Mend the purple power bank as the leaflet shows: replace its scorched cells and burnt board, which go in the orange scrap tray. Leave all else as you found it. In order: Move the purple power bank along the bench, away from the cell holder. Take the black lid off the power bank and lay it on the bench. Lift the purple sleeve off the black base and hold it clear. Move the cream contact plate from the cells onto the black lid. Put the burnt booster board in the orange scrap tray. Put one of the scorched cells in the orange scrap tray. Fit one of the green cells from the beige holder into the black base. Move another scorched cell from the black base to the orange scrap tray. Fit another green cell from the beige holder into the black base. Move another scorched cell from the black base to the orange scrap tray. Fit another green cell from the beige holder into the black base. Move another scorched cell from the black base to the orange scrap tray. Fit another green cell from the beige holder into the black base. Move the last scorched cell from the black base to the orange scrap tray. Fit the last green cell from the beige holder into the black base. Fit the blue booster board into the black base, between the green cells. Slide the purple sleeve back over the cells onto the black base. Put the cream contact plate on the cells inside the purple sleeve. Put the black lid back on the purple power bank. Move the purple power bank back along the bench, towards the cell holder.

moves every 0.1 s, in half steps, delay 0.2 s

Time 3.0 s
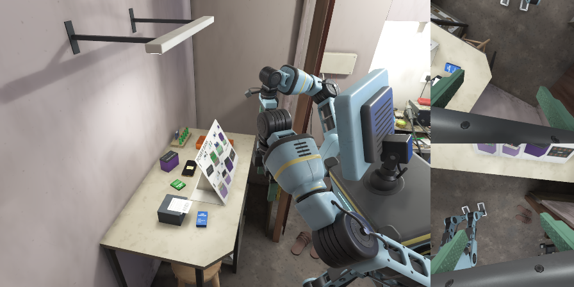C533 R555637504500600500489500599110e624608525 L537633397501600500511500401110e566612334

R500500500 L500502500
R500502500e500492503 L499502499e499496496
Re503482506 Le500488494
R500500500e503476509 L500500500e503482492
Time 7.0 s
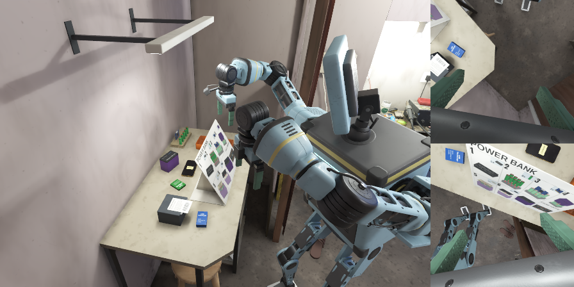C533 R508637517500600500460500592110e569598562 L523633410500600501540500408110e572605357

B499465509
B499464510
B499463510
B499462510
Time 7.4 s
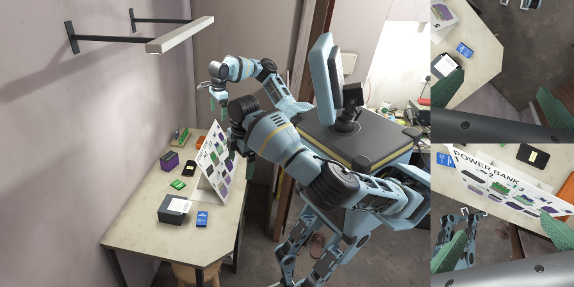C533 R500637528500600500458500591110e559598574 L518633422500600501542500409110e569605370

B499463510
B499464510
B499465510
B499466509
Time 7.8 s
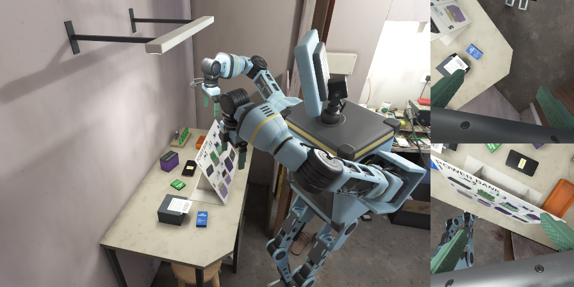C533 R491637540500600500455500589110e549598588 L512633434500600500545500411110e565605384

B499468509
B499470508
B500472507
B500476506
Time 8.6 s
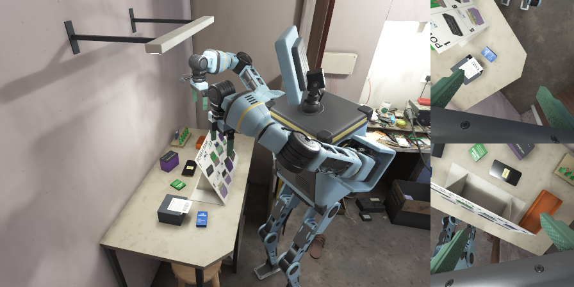C533 R477637555500600500451500587110e533598606 L503633451500600500549500413110e558605403

B500495501
hold
hold
E501501
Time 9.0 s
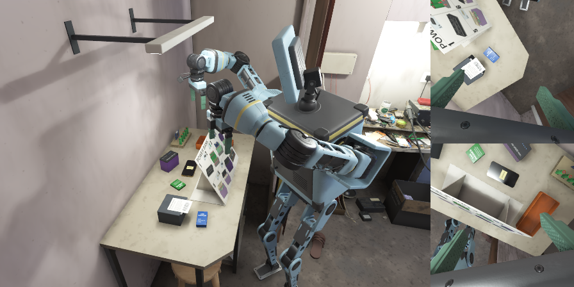C533 R476637557500600500451500587110e531598608 L502633453500600500550500413110e557604405

E509514
E525541
E542569
E551583
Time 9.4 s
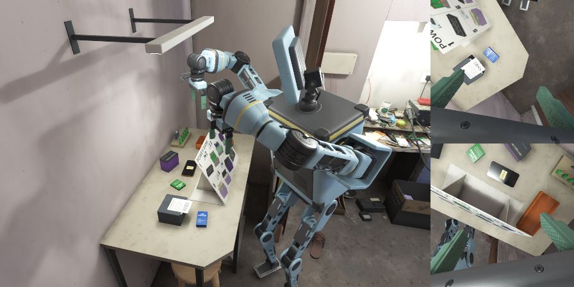C533 R476637557500600500451500587110e531598608 L502633452500600500550500413110e557604405

E546575
E530549
hold
hold
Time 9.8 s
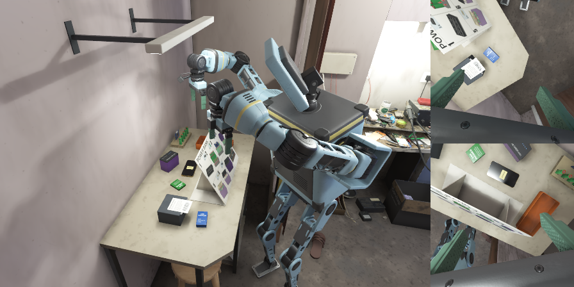C533 R476637557500600500451500587110e531598608 L502633452500600501550500413110e557604405

hold
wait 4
R498502502
R496504504498500500500
R495506509496502500500
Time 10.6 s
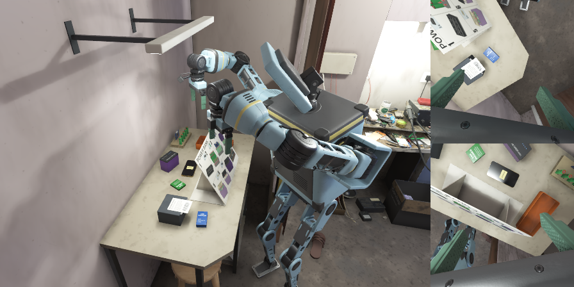C533 R476637557500600500451500587110e531598608 L502633452500600501550500413110e557604405

R491508513496502500500e505510508
R490512517494504499500e505510510
R488516521494504499500e503518514
R484520526492504501500e506522516
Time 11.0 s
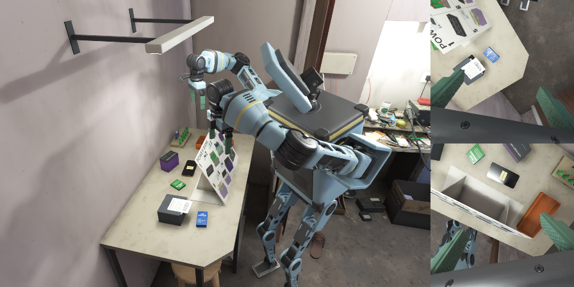C533 R474639559500600497452503588110e532600610 L502633452500600501550500413110e557605405

R483528528490504499500e504528516
R481530528490504499500e502532516
R479534528490504499500e500534516
R479540528490502499500
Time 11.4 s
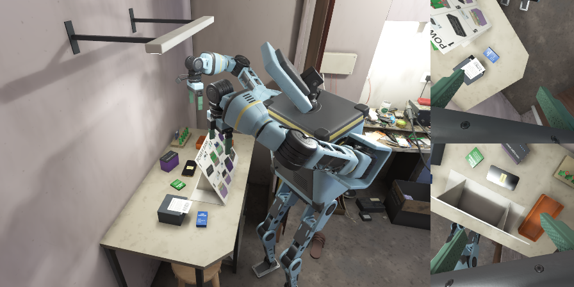C533 R471644565501599490455509589110e533606614 L502633452500600501550500413110e557604405

R476546526490502499500
R476554524488502497500e493546513
R476558520488500499500e491552511
R474562517490498499500e491550509
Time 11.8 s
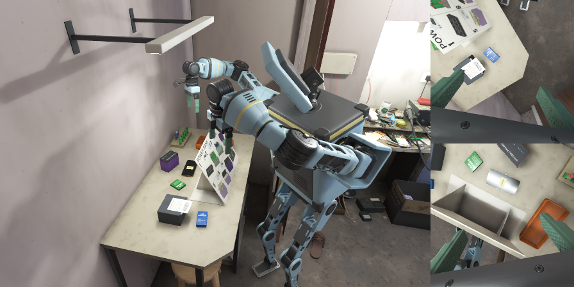C533 R466653571502598481457517588110e532615617 L502633452500600501550500413110e557604405

R475564511492496499500e484548504
R474566505492496499500e480546500
R474574497492494497500e478546496
R473570493494492499500e475542492
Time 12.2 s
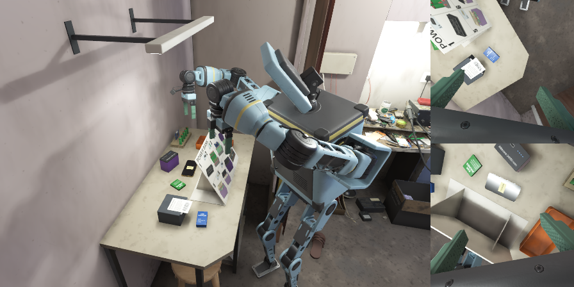C533 R460667574503596473455525586110e528627618 L502633452500600501550500413110e557605405

R475572486496490498500e471544489
R474568480498488500500e471538487
R474564476500486502500
R476562476502486502500
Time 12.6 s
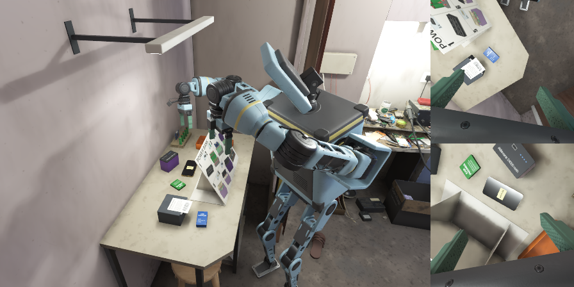C533 R455683571507595469450530581110e522636615 L502633452500600501550500413110e557605405

R475556474502486502500e464524479
R475552472504484502500e463516473
R471548471507482505500e461512470
R471546473509480505500e465508469
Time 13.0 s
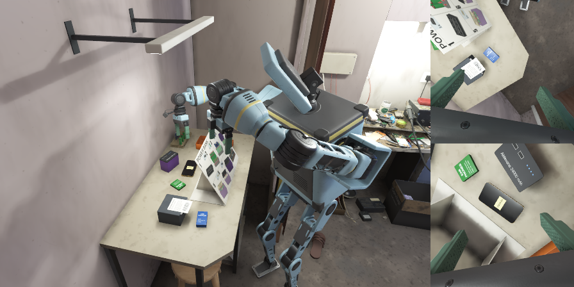C533 R449696566509595471441529575110e515641610 L502633452500600500550500413110e557604405

R474536480511482505500e471502473
R474526482511484507500e471498473
R475522486511484507500e471496473
R473516489511484507500e475492474
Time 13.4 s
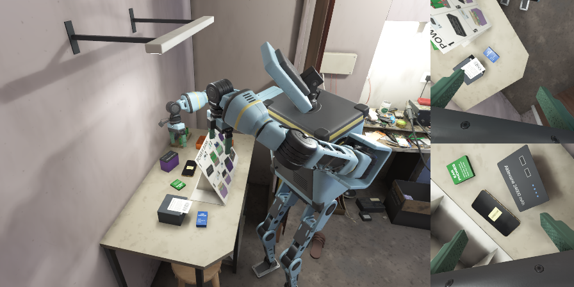C533 R443705561509597479430521568110e507642603 L502633452500600500550500413110e557604405

R475512492511486507500e478492476
R475506492511486507500e482488478
R478504496511488507500e482488480
R478500500511488507500e484488481
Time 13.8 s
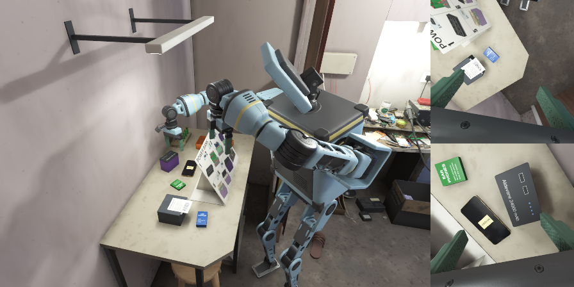C533 R437708558506599488421512560110e502640598 L502633452500600500550500413110e557604405

R480498502511490507500e488488485
R482496502509492505500e491488487
R488500501506494503500e491492489
R490498503504496504500e493494493
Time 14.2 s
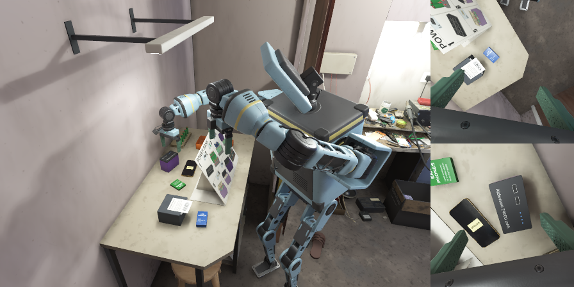C533 R433708558502600496416504554110e500638595 L502633452500600500550500413110e557604405

R492496501504498504500
hold
R500502500
hold
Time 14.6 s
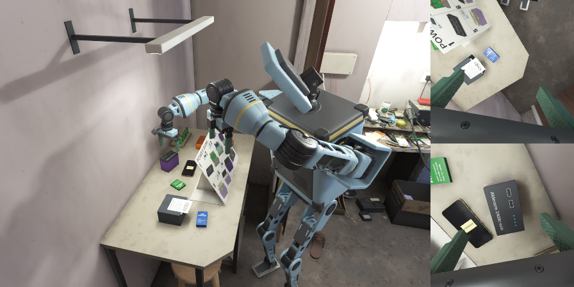C533 R431707559500600500414500552110e498637593 L502633452500600500550500413110e557604405

hold
R496520500500500500464
R492542501
R490552499
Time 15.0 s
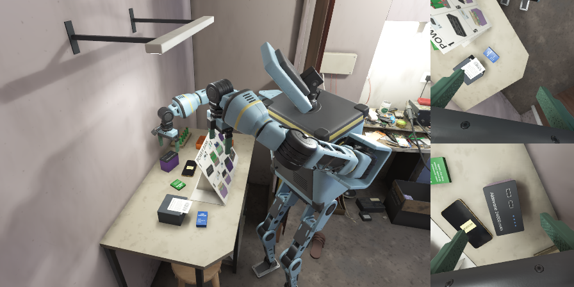C533 R430709559500600500414500552102e498637592 L502633452500600500550500413110e557604405

R490550499498500498500
R494544499
R498536500
R500532500
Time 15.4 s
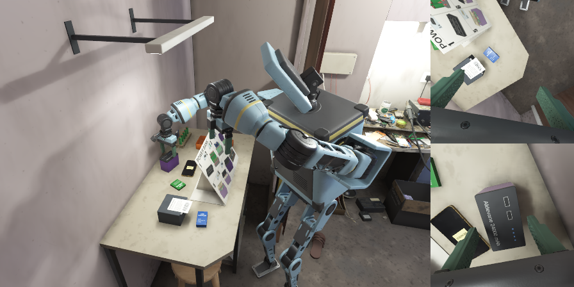C533 R428720559501600500414501552074e495641589 L502633452500600500550500413110e557604405

R500530500
R500518500
hold
hold
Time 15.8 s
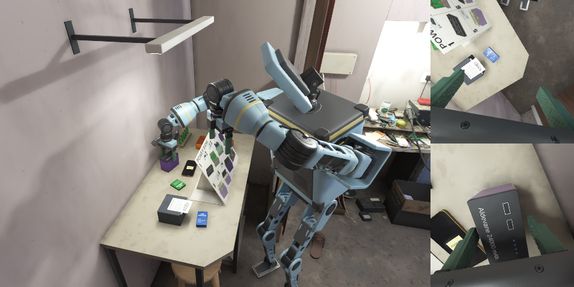C533 R428726559501600499414501552074e494644587 L502633452500600500550500413110e557604405

R500498500500500500476
R500500500
hold
hold
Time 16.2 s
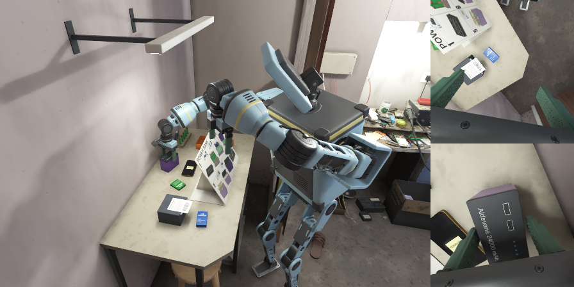C533 R428726559501600499414501552060e495643587 L502633452500600500550500413110e557604405

hold
hold
R500496500
R500492500
R500484500
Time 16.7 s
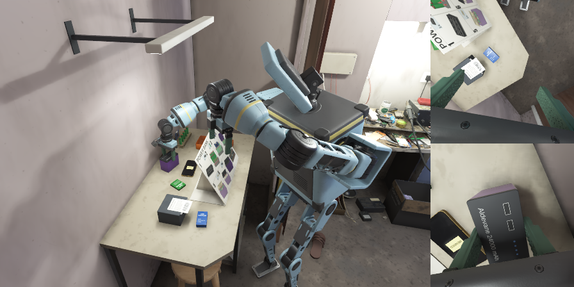C533 R428726559501600500414501551060e495643587 L502633452500600501550500413110e557605405

R500474498
R500456498e505478508
R501436494500498500500 L502504498502498500466
R510420475500494500500 L503520492506494497500e504504483
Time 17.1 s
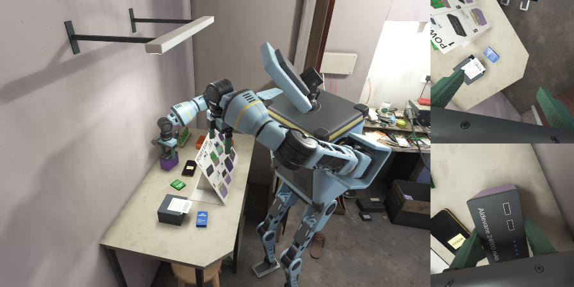C533 R428721559501600500414501552060e495641588 L502633452500600500550500413110e557604405

R522414454500490500500 L502540484512488495500e509512467
R526414439500490500500 L504558476517480492500e509530453
R528416433500488500500 L505570471523476490500
R527420429500486500500 L505574471525474489500
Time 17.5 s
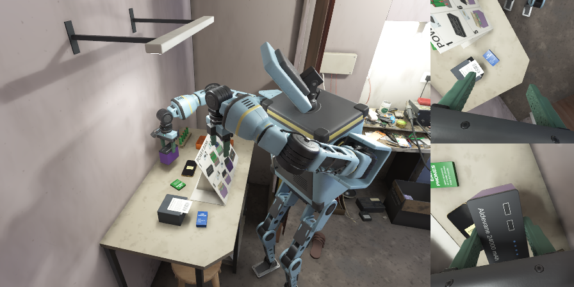C533 R432703550501600500411501546060e497635590 L503641450504600509558505418076e559608398

R527426427500486500500 L505576471523474488500
R526432419500488500500 L505574471523474488500
R528438413500488500500e482472464 L503574472525474489500
R525450409500486500500e479470454 L503574470523474490500
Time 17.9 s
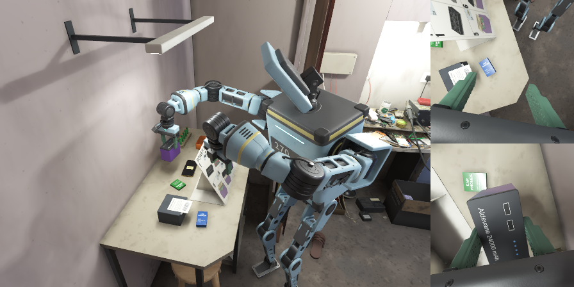C533 R438687534500600500407500537060e494630586 L504658443509596528573513433076e562622386

R523460405500486500500e476474444 L503574470523474490500
R520474400498486500500e476480438 L503570472523474490500
R518488398498486500500e475486430 L503574472525474489500
R520496398500488500500e477492426 L501572470523474490500
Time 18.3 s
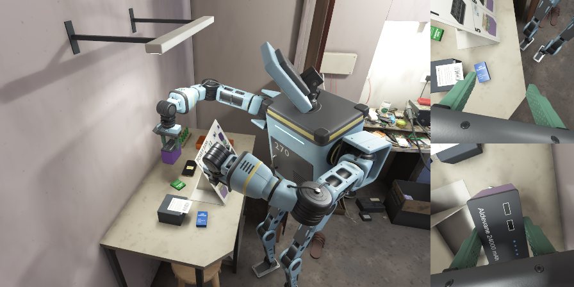C533 R443679513500600500404500527060e489624574 L504674437509588546586516452076e568636376

R526502397500488500500e481494426 L501572470523474490500
R532512400500488500500e485498427 L501574470523474490500
R539514402498486500500e489498431 L501572470525474489500
R547520409500486500500e492504435 L501570470523474490500
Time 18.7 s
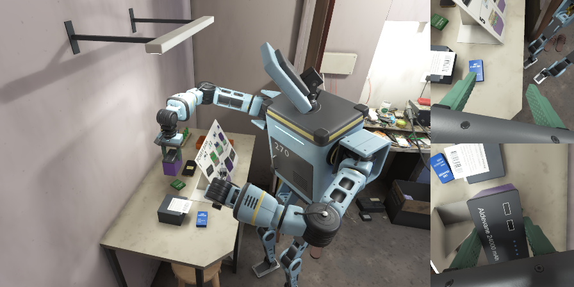C533 R448680490500600500402500518060e485623558 L505691430505578563595516474076e575650370

R552526415500486500500e494508434 L501572470523474490500
R556528418498486500500e496510438 L499570470523474490500
R560530420498486500500e498510438 L499572470523474490500
R565538425500486498500e500514438 L499572468523474490500
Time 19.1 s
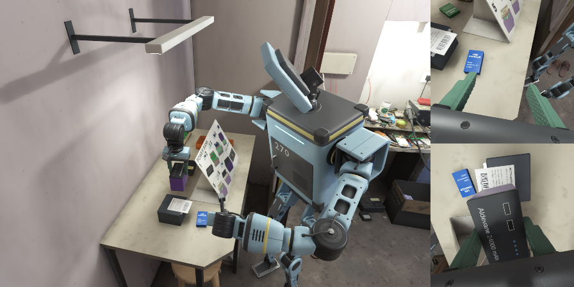C533 R459686470500600500400500507060e484624544 L505706424497565576599510496076e582662368

R567538429500488500500e504514439 L499566468523474490500
R568538435500488500500e506516443 L500554476519480492500
R573544441500486498500e506520441 L500544482514484495500
R573546443500488500500e508522443 L499524492
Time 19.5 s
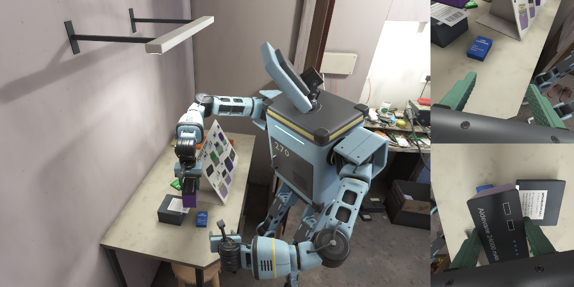C533 R474695454500600500400500497060e484628530 L505721417486552584599502515076e587673370

R575544444500488500500e512522443 L500508498502498500500
R577544444500488500500e516524440 L500498500
R573548449500488500500e520528442
R570556453500490498500e523532444 L500500500
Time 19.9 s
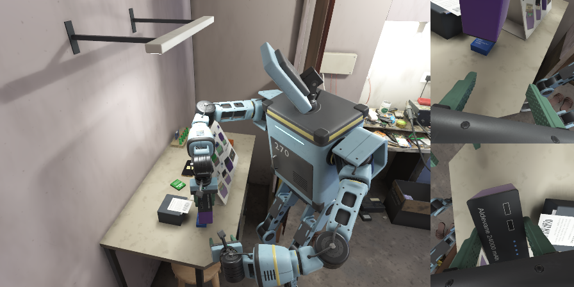C533 R490706442500600500401500488060e487633517 L505724416484550585598500518076e588675370

R554560460498492500500e521534452
R534562479500494500500e513536469
R510546495e507528487
R500534502e504520498
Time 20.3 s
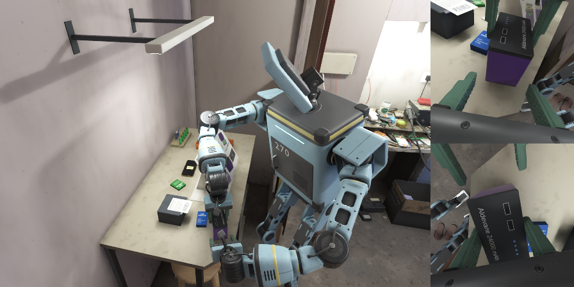C533 R502720433500600500402500481060e491641506 L505724416484550585598500518076e588675370

R500526500498500500513e502514498
R502516500e500508498
hold
hold
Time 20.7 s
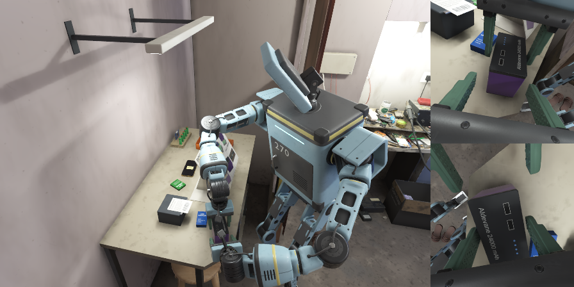C533 R502726433500600500402500481073e492645506 L505724416484550585598500518076e588675370

R500500502
R500492502
R500484500
R500480500
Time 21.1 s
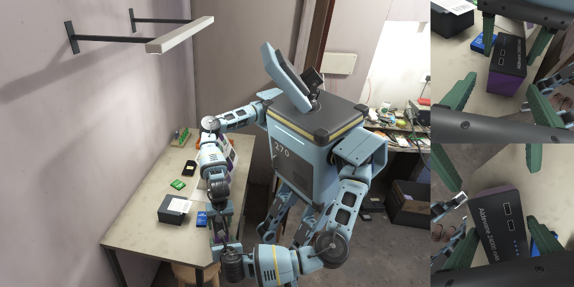C533 R502725434500600500402500481073e492644506 L505724416484550585598500518076e588675370

R500482500
hold
hold
hold
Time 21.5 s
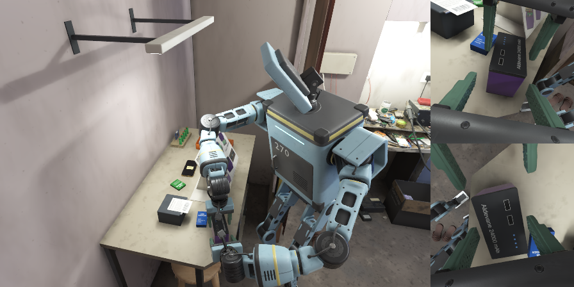C533 R502722433500600500402500481073e491643506 L505724416484550585598500518076e588675370

R500496498 L503512514
R500494496 L505526528500498500500
L502532538
R500500500502500500500 L496528541
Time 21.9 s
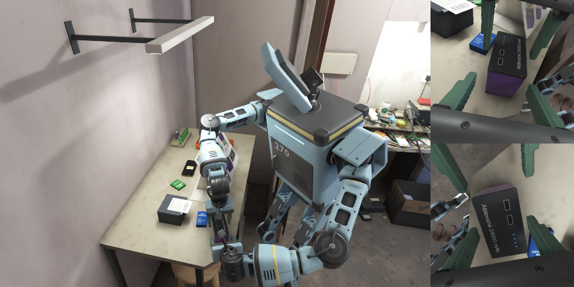C533 R502721433500600500402500481073e492642506 L505727419483550585598500519076e588677371

R500500500 L492524539
R500500500500500500500 L493520535
L496510519
L499502506
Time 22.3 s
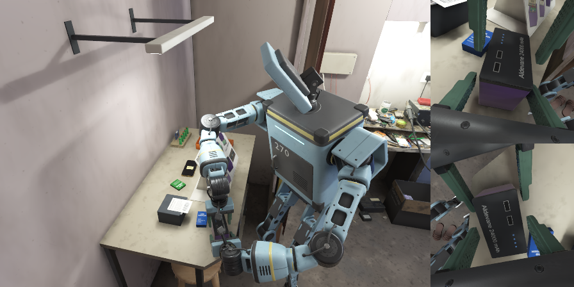C533 R502721433500600500402501481073e492642506 L504732427483550585598500519076e586680375

hold
R500500500500500500478 L500500500500500500474
hold
hold
R500500500
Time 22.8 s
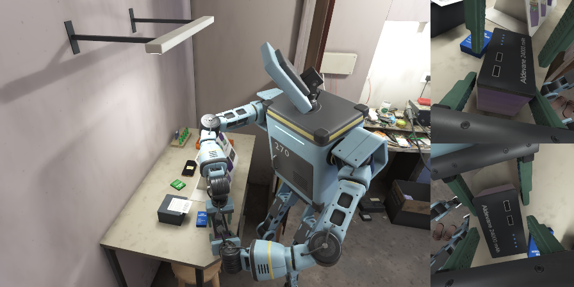C533 R502721433500600500402500481061e492642506 L504733428483550585598500519063e586681375

hold
hold
R500498500 L500502500
R500494500 L500506500
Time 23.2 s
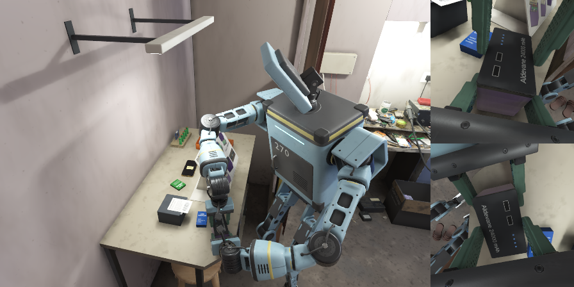C533 R502721433500600500402500481059e492642506 L504733428483550585598500519059e586681375

R500492500 L500508500
R500488500 L500512500
R500486500
R498486498
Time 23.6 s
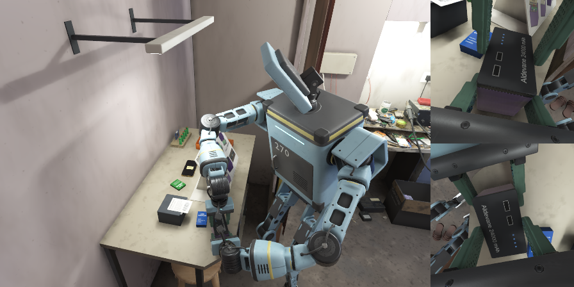C533 R502720433500600500402500481059e492642506 L504733428483550585598500519059e586681375

R498490498
hold
hold
hold
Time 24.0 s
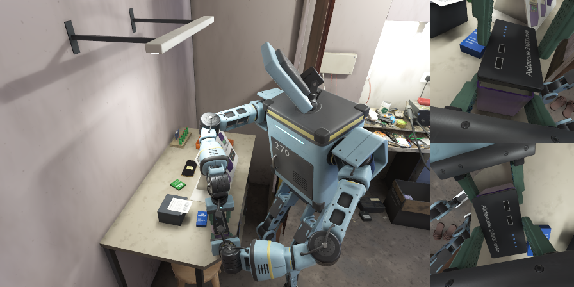C533 R502718433500600500402500481059e491641506 L504733428483550585598500519059e586681375

hold
hold
R496500498
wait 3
R500472504 L500508500
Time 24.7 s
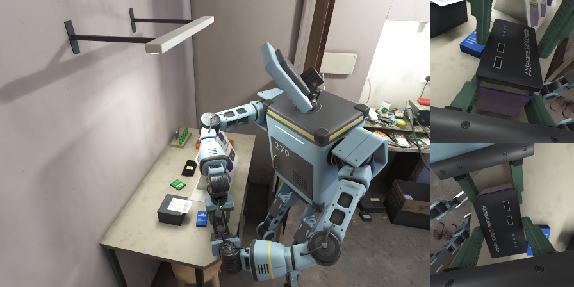C533 R502718433500600500402500481059e491641506 L504733428483550585598500519059e586681375

R503444512500502500500e493460515 L500504500
R516434539500508500500 L500502500
R533442569502514500500
R543454588502518498500
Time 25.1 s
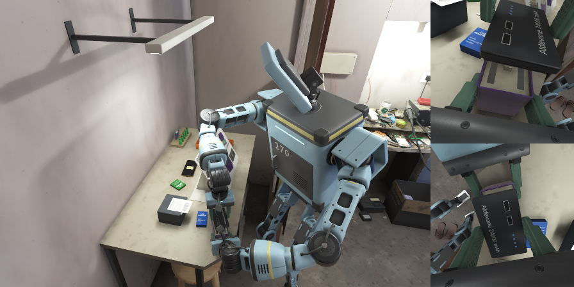C533 R503708437500600500401500484059e489634511 L504733428483550585598500519059e586681375

R543472590502520498500
R536520575502520498500e487496550
R528566556502522498500e491522527
R519596534502522498500e493548509
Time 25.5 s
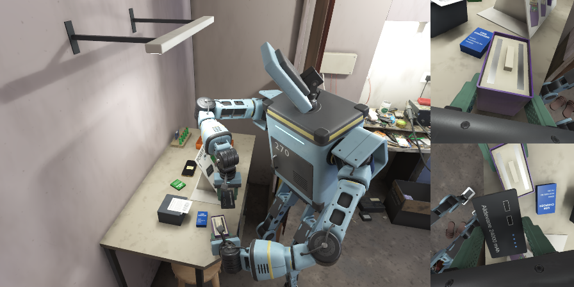C533 R512704455500600500400500498059e485629525 L504733428483550585598500519059e586681375

R510602519500518500500e498558496
R507606509500514500500e501562490
R502598504500510500500e505558487
R500578500e505548489
